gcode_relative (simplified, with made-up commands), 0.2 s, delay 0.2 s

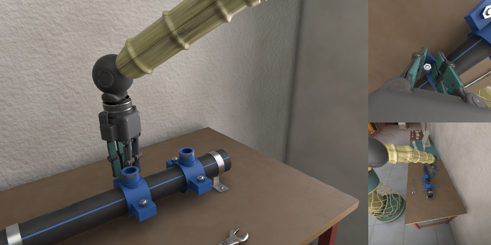R 847 7 98, -1 0 -100, -86 -50 1, 24. Camera 250 182 453, 80 -46 -37, -51 -86 -4

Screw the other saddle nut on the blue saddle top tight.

G91 G1 X3.2 Y6.5 Z-0.6 A0.3 B-0.3 C23.6 S24.1
